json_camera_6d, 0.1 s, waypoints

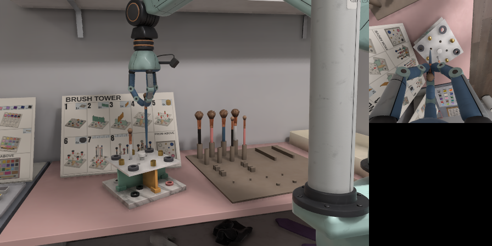R -119 -65 848, 0 98 20, -53 17 -83, 3, tips 0 -10 146, 8 4 146, -8 5 146. Base. Camera 369, -2 -98 -20
{"arm": {"position": [-0.119, -0.065, 0.848], "rotation": [0.847, 0.101, -0.522, -0.532, 0.168, -0.830], "gripper": 0.003, "thumb": [0.000, -0.010, 0.146], "index": [0.008, 0.004, 0.146], "middle": [-0.008, 0.005, 0.146]}, "base": [0.000, 0.000, 0.000]}

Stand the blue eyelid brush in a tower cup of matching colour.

{"arm": {"position": [-0.122, -0.056, 0.847], "rotation": [0.846, 0.104, -0.522, -0.532, 0.164, -0.831], "gripper": 0.000, "thumb": [0.000, -0.001, 0.141], "index": [-0.005, -0.003, 0.138], "middle": [0.005, -0.003, 0.138]}, "base": [0.000, 0.000, 0.000]}
